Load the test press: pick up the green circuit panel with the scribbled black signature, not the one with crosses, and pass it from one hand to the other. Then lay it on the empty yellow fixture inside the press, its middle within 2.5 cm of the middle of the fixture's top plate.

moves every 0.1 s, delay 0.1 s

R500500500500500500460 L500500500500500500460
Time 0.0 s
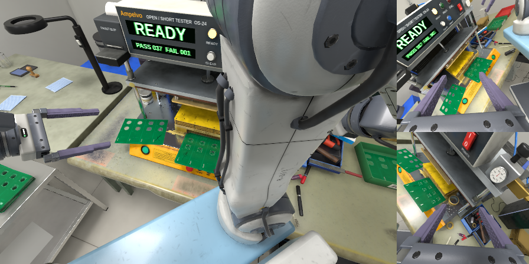C550 R569580332490567573585467542080e513501275 L442579319567547557542540418080e438501243

R501504502501498500500 L502502502502501500500
R503512504502495501500 L505506505505502500500
R504524507504490502500 L510511509509504500500
R504537509506485503500 L515516513513506501500
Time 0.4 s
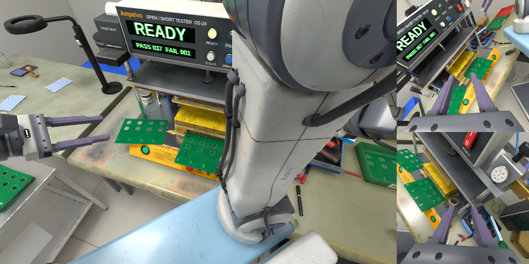C550 R570584334486566574583467545040e520500276 L444580320568544558540544420040e437501245

R502549508508482503500 L519520516516508502500
R498558506508480502500 L521524517518510502500
R492563502509479501500 L521526516519510503500
R486564498509478500500 L521527514519510503500
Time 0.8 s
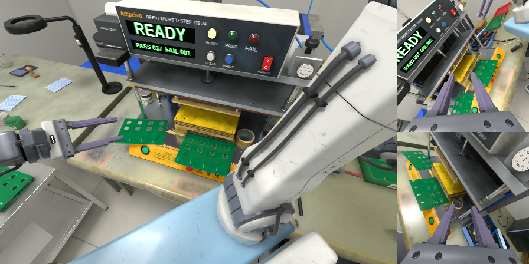C550 R570601336468558575573465559040e550503281 L450588326574535558531559426040e429504257

R479564495509478500500 L522528512519509504500
R474562492509479500500 L523528511518509504500
R468560490510479500500 L523528510518508504500
R464557488511480499500 L524528509518508504500
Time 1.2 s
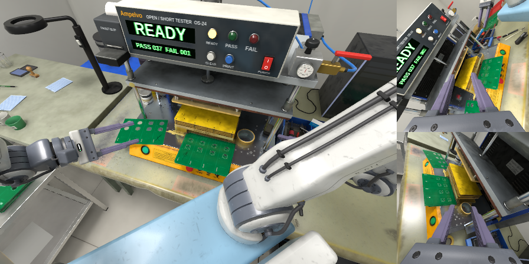C550 R563621334450550570557458571040e578518286 L457597329578526557521574437040e422512271

R459554487513480499500 L525529507519507505500
R456551486514481498500 L526529506519507505500
R452547486516482498500 L527530504519507505500
R450544485517483498500 L527531503519506504500
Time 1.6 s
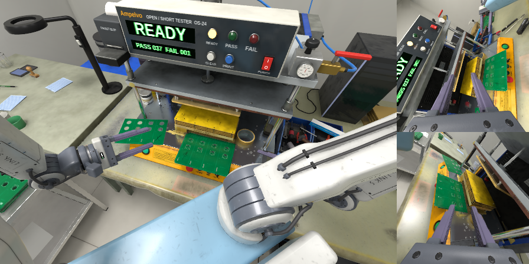C550 R549638330436541565541446574040e598540290 L466606332582518555512587453040e419522286

R447541486518485498500 L529532502519506504500
R446540486519487497500 L531534501520505505500
R444538488519489496500 L533535499520504505500
R444537490519491495500 L534537497520503505500
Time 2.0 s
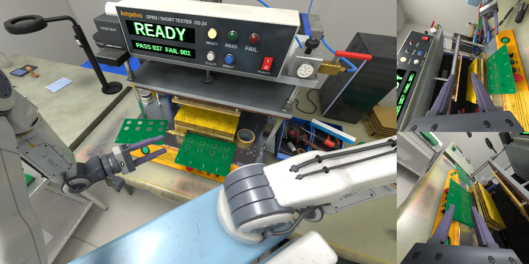C550 R532652325427529562528430566040e608567291 L476617332584510553506596472040e421537300

R445536492518494493500 L535538494520502506500
R448536494516497492500 L535538492519502506500
R455533496513499491500 L531534491517501506500
R464528498509500491500 L526528492514500505500
